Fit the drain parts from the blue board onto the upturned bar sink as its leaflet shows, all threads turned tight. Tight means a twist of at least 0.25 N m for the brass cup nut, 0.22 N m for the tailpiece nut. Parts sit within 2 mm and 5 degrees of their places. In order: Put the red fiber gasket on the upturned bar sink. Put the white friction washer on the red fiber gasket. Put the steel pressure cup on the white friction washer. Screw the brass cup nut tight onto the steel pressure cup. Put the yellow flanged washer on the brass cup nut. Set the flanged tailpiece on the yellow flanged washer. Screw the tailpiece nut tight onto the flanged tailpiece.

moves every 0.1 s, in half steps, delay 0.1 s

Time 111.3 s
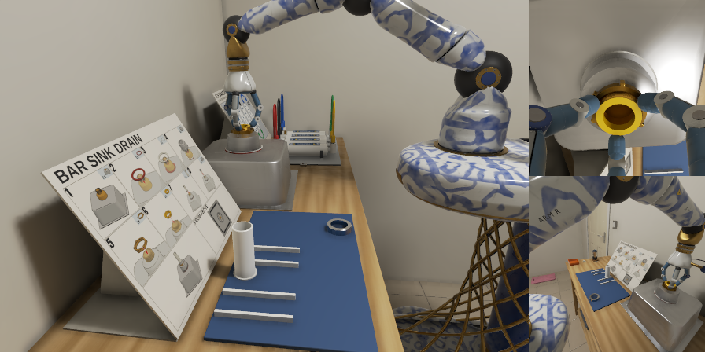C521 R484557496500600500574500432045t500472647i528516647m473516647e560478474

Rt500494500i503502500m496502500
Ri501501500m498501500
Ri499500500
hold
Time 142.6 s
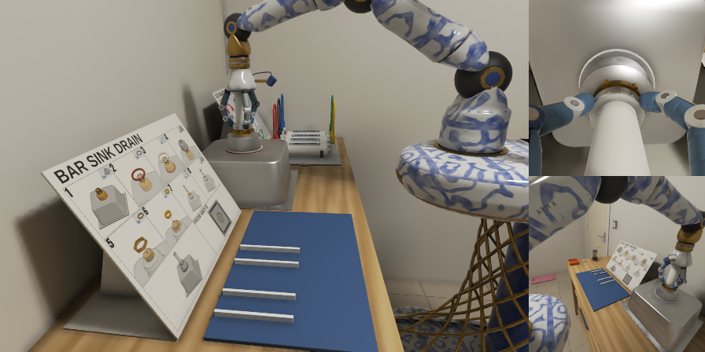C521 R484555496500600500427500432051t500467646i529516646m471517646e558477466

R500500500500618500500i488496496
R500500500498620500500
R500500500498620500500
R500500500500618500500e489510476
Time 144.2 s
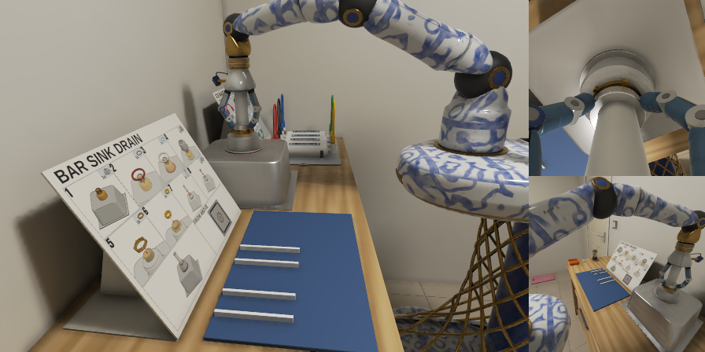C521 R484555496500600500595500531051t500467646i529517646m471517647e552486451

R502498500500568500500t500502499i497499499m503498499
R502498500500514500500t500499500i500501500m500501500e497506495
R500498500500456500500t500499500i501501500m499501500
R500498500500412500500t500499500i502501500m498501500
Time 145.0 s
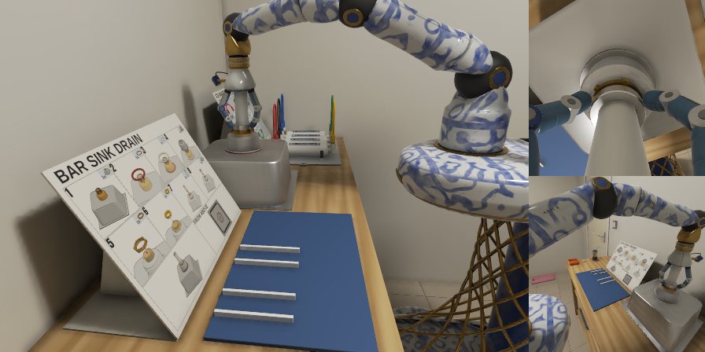C521 R484555496500600500586500552058t500464646i532518646m468518647e552485452

R502498500502392500500t500499500e505490507
R500498500502392500500t500499500
R500500500500394500500
R500500502500394500500
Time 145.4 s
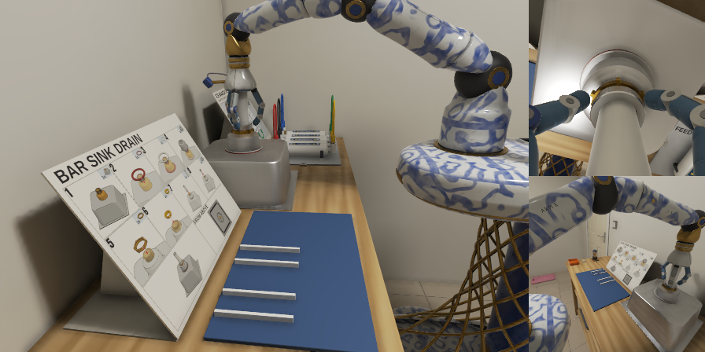C521 R484555496500600501521499598060t500462646i533519646m467519647e554482454

R500498500500392500500
R500498500500392500500
R500500500500392500500
R500500500500394500500e504494511
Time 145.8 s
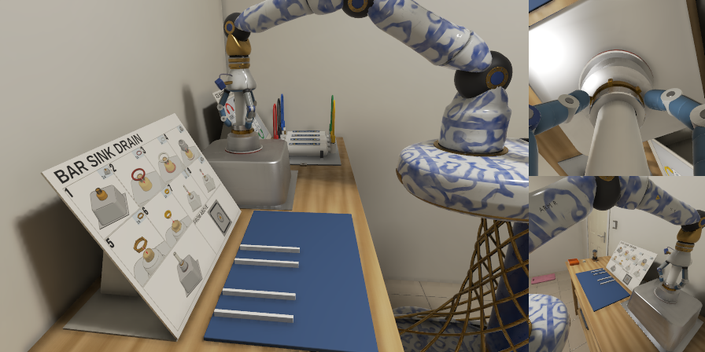C521 R484555496500600500443500582061t500462646i533519646m467519647e555480458

R500500500502392500500
R500500500502392500500
R502498502500392500500
R500498500500392500500t500503500i498499500m503498500
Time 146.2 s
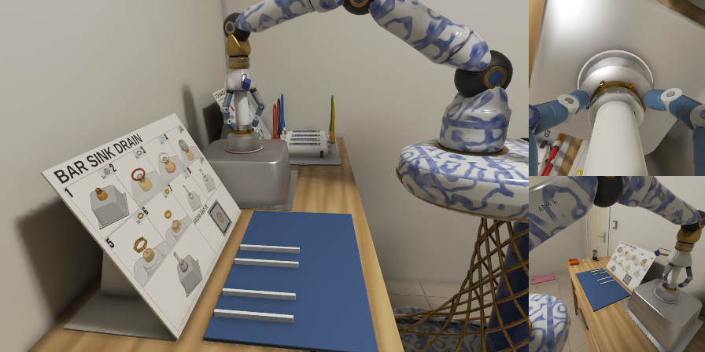C521 R484555496500600500401500516061t500462646i533519646m467519647e556478461

R500500500500394500500t500505500i496498500m505497500
R500500500500402500500i496498500
R500498500500438500500t500505500i496498500m505497500
R500498500500478500500t500499500i496498500m501500500
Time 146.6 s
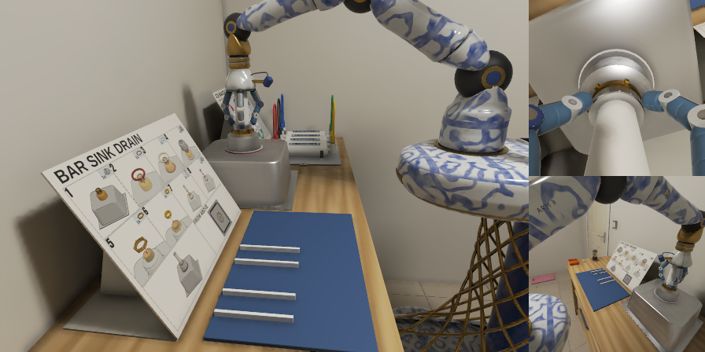C521 R484555496500600500419500441054t500465647i531517646m470517647e558477466

R500500498500496500500t500502499i497498499m504499499
Rt500506498i494496498m508496497
R502502500t500511497i490493496m513493495
R502510500500502500500t500516495i483490493m519489492
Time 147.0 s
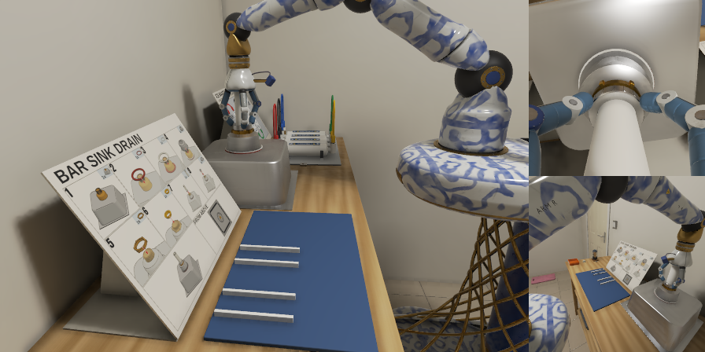C521 R484555496500600500426500433051t500466646i529517646m471517647e558477466

R502518500t500517494i481488492m521487491
R500518500500504500500
R500518500500512498500t500516495
R500518500500546498500i481489492m521487491
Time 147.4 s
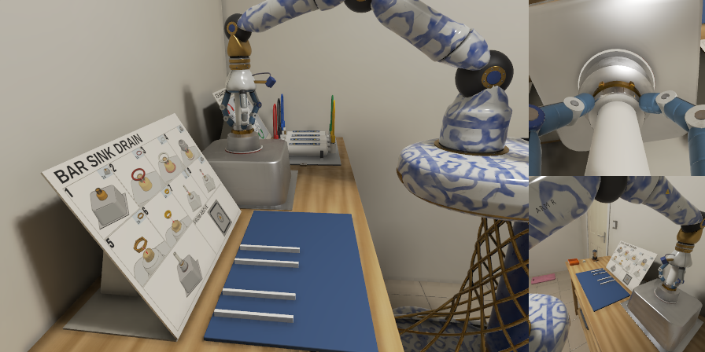C521 R484556496499600500424500435050t500467646i528516646m472517646e558477466

R500518500500584498500e492510479
R500518500500602498500e493512475
R500518500498606500500e492510479
R500518500498606500500
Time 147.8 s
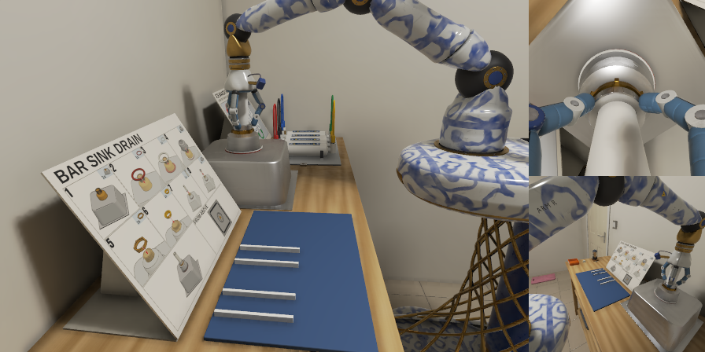C521 R484556496500600500401500490049t500467646i528516645m472518646e557478463

R500518500500608498500
R500518500500608498500
R500518500498606500500
R500518500498606500500
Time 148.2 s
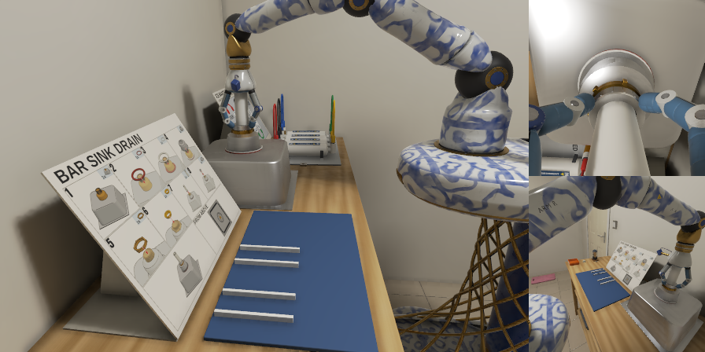C521 R484556496500600500423499563049t500468646i528516646m472518646e555480459

R500518500498608498500
R500518500500608498500
R502518500500608500500e489514476
R502518500498606500500e491514475
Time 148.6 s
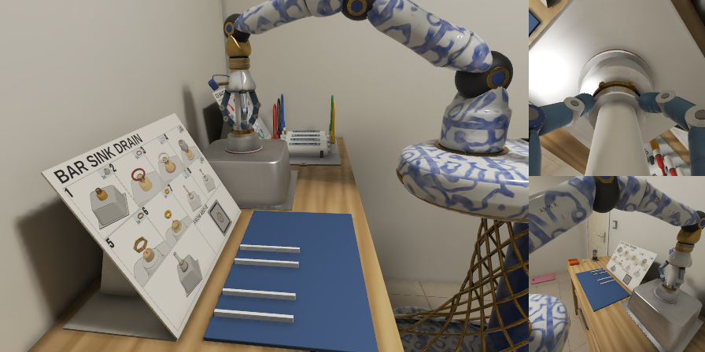C521 R484556496500600500490500600050t500467646i529516646m472518646e554482457

R500518500498604500500
R500518500500592500500
R500518500500580500500
R500518498500570498500
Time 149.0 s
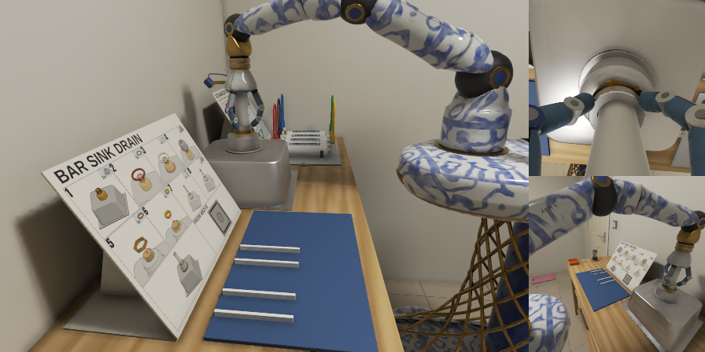C521 R484556496500600500558500582050t500467646i529515646m473518646e553484453

R500518500500564498500
R500518500500560500500
R500518500500554500500
R500518500500538498500
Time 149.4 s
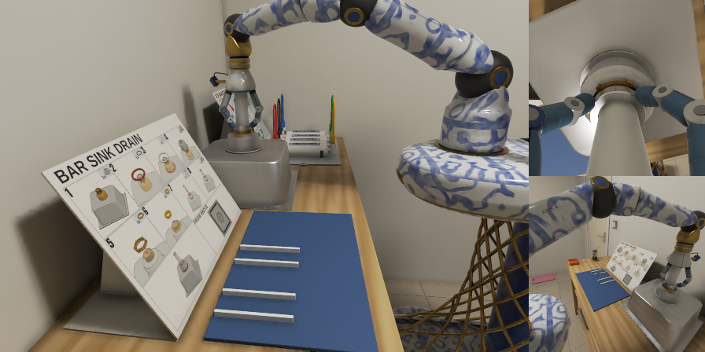C521 R484556496499600501587500549050t500467646i532508645m475521646e552485451

R502518500498526498500
R502518500498520498500
R502518500500518498500
R502518500500518498500
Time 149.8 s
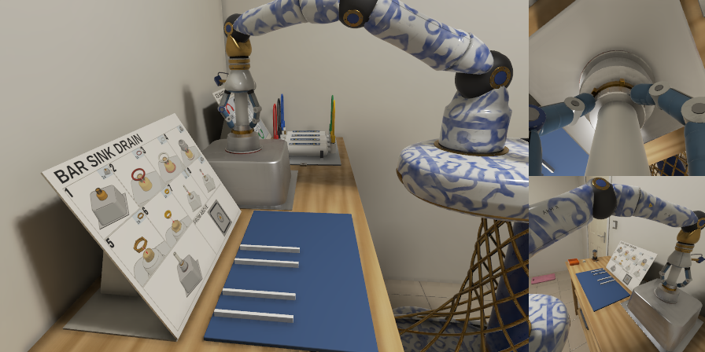C521 R484556496499600500594500534049t500468646i532504644m477523645e552486451

R502518498500518498500
R502518498498516498500
R502518498498514498500
R500518498498514498500
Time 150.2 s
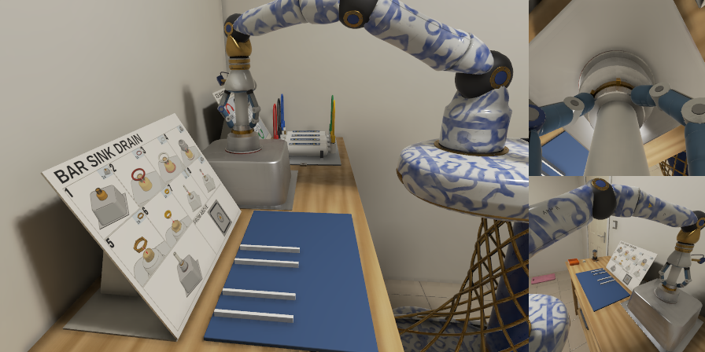C521 R484556496500600500597500524049t500467646i531505644m478524645e552486450

R500518498500516500500
R500518498500516500500
R502518498498516498500
R502518498498520498500
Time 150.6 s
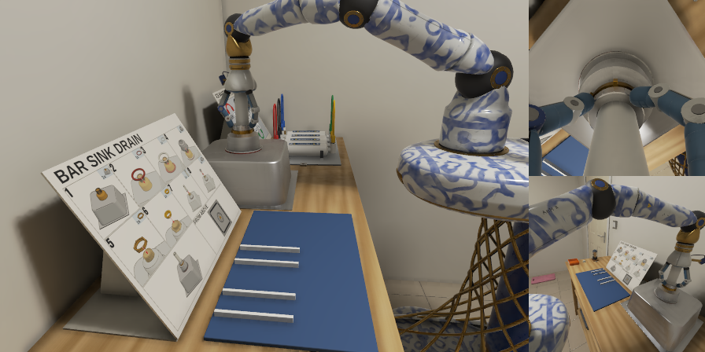C521 R484556496499600501599501516048t500467646i529505643m479525645e552486450

R499518496498522498500
R499518496498516498500
hold
hold
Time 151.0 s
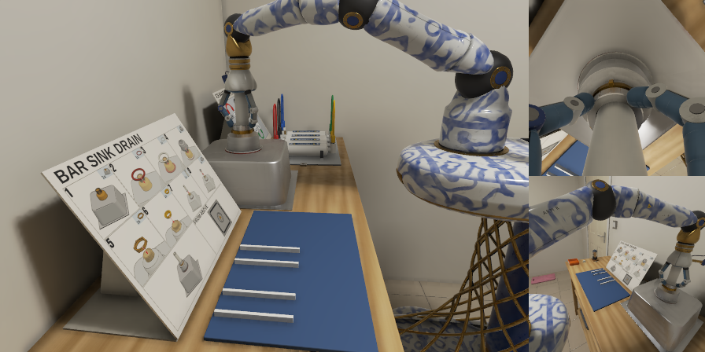C521 R484556496500600501600500506048t500467646i529502642m480526645e551486450

R501512496
R501506496
hold
R499506496
Ri480503496m511479493
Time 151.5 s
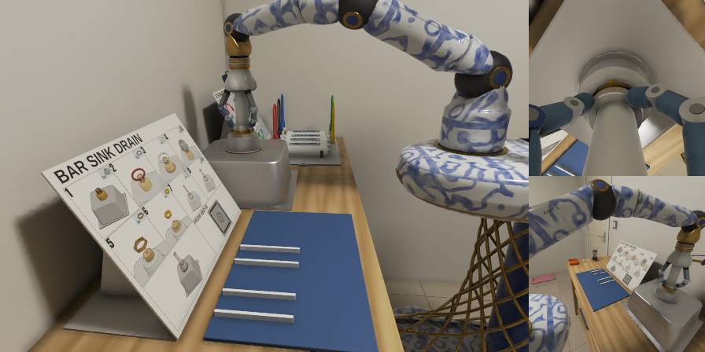C521 R484555496500600501600500506047t500467646i529503643m480526644e551486450

hold
Rt500512497i485504498m505483498
R501510496t500508498i489506499m502485499
R501512496498504500500t500508498i488504498m503485499
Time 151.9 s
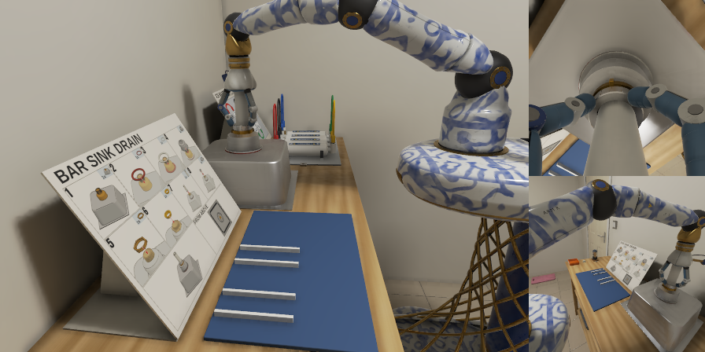C521 R484555496500600501600500505046t500468646i529504644m481525644e551486450

R501514496498510500500
R499516496500516498500
R499516496500524498500e494516491
R499518496498528498500t500509497i488505498m504485498
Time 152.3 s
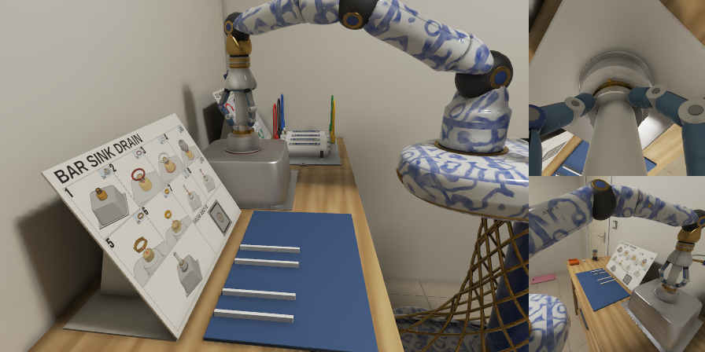C521 R484555496500600501600500497046t500468646i529504644m481525644e551486450

R499518496498528500500
R499518496500524500500
R499518496500516500500
Rt500505499i494508501m498488500
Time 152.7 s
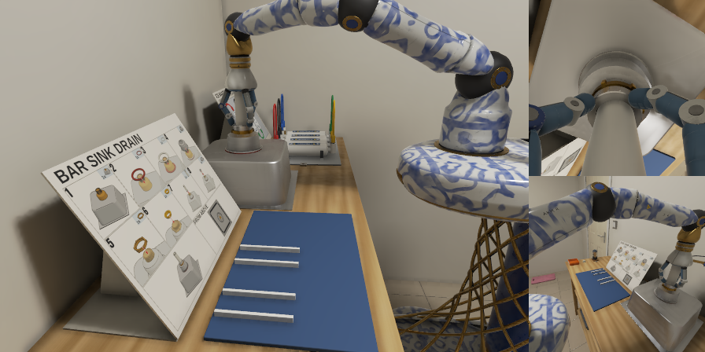C521 R485555496499600501598501480045t500468646i528505643m481524644e551488449

hold
hold
R497508495t500502499i498503500m500496500
R497498495t500501500i500499500m501500500
R497480496t500499500i501498500m500502500
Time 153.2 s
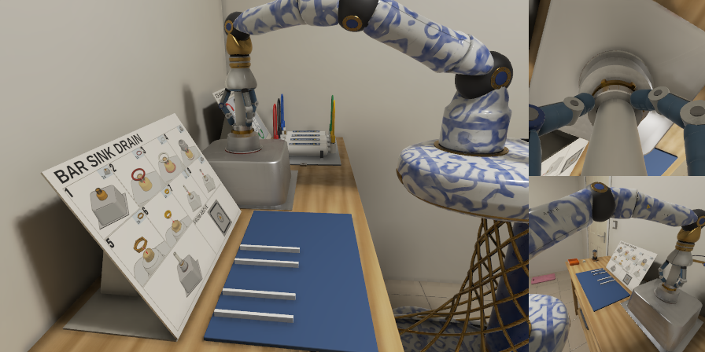C521 R485554496500600501598500479045t500468646i528508644m480522644e551487449

R500456498t500497500i501498499m499503500
R502428500t500495500i503503500m494502501
R500412502t500490501i508511502m486501502
R500404502t500486501i513516503m481501502
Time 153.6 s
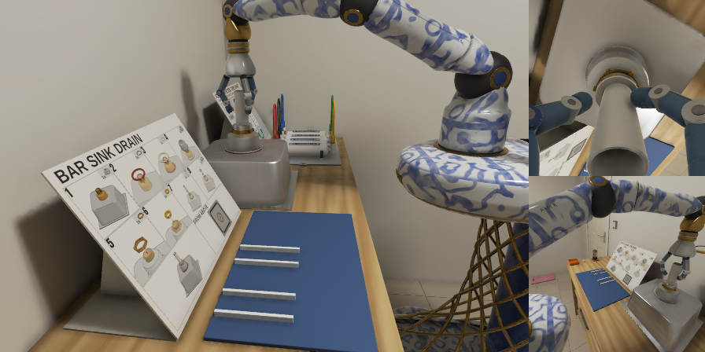C521 R484543495499600500598501478051t500464646i530507644m478525645e552485450

R504402499t500487500i512515502m482501501
R518412498t500492500m488501501
R536428497i504505500
R560444492m497500500e535448460
